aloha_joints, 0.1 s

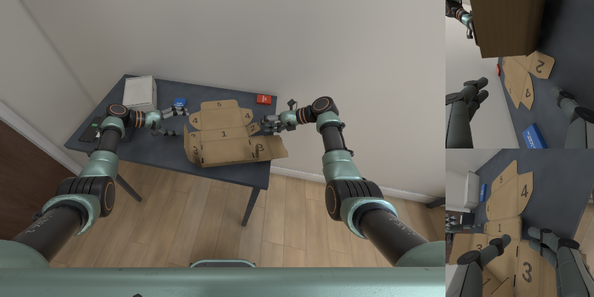R joints 36 11 56 58 -80 79, 664 -175 840, 29 71 -64, 14 -69 -71, 28, tips 0 -23 145, 12 22 147, -12 22 146. L joints 38 13 47 73 -78 -89, 667 171 850, 30 -83 -47, -16 44 -88, 104, tips 0 61 145, 12 -60 147, -12 -61 147. Torso joints 694. Base. Head 0 55. Camera 126 0 1444, 57 0 -82, 0 -100 0
[0.662, 0.231, 0.821, 1.267, -1.365, -1.549, 0.83, 0.000, 0.061, 0.145, 0.012, -0.060, 0.147, -0.012, -0.061, 0.147, 0.632, 0.200, 0.974, 1.011, -1.391, 1.375, 0.22, 0.000, -0.023, 0.145, 0.012, 0.022, 0.147, -0.012, 0.022, 0.146, 0.694, 0.000, 0.000, 0.000, -0.001, 0.960]

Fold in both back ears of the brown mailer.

[0.663, 0.231, 0.820, 1.267, -1.365, -1.549, 0.83, 0.000, 0.061, 0.146, 0.012, -0.060, 0.147, -0.012, -0.060, 0.147, 0.719, 0.161, 0.816, 0.956, -1.388, 1.373, 0.23, 0.000, -0.023, 0.145, 0.012, 0.022, 0.146, -0.012, 0.022, 0.146, 0.694, 0.000, 0.000, 0.000, 0.000, 0.960]
